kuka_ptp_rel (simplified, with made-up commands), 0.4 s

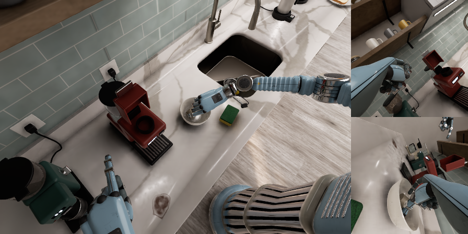R joints 43 36 -51 64 -73 30 87, 612 -56 59, 46 -2 -89, 22 97 9, 30, tips 18 51 128, 17 128 127, 7 68 79, -10 62 65, -21 61 58. L joints -16 95 6 104 -27 8 118, 523 400 356, 43 -13 -89, -85 27 -45, 0, tips 35 -119 86, 32 -167 127, 6 -62 69, -9 -58 63, -22 -57 57. Torso joints 585. Camera 387 344 819, 32 -35 -88, -73 -68 1

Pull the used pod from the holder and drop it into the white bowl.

R: PTP_REL {A1 4.99, A2 10.97, A3 -5.62, A4 15.89, A5 -6.17, A6 -2.78, A7 19.21}
R: GRIP(38.8)
R: SET_thumb({thumb_x -0.5, thumb_y -5.3, thumb_z -0.5})
R: SET_index({index_x -0.1, index_y 4.9, index_z 0.0})
R: SET_middle({middle_x -0.5, middle_y 0.2, middle_z 1.2})
R: SET_ring({ring_x 0.5, ring_y 0.2, ring_z 3.7})
R: SET_little({little_x 0.0, little_y -0.1, little_z 2.3})
